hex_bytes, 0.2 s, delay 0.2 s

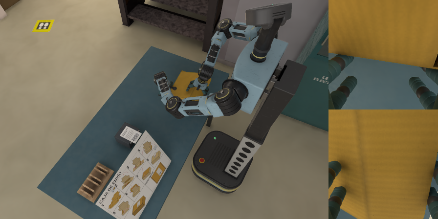R 166 1211 910, -17 98 9, 88 20 -43, 102, tips 18 -58 131, 19 60 130, -19 61 130, -19 -58 131. L -30 1277 974, 14 95 28, -42 31 -85, 69, tips 19 42 131, 19 -43 131, -19 -43 131, -19 42 131. Base. Camera 2121, -3 84 54, 100 4 0

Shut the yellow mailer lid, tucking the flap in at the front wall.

80D7AA8068857FE7FE1B88008008008007F480E8007E4803800800800800800800800800800608800800800800800800800800800800800800800800800
